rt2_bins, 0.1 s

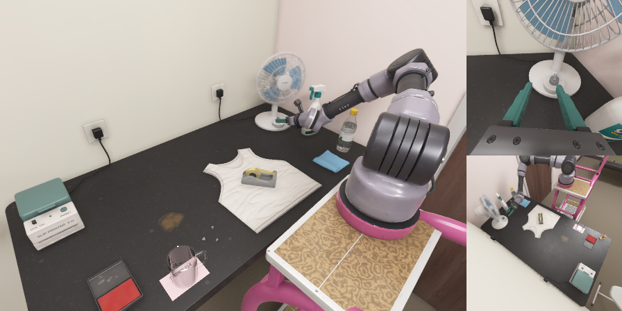R 832 -550 99, 85 -28 -45, -32 -95 0, 50. Camera 133 478 766, 58 -56 -59, -69 -72 1

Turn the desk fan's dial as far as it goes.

0 132 120 126 127 128 123 95
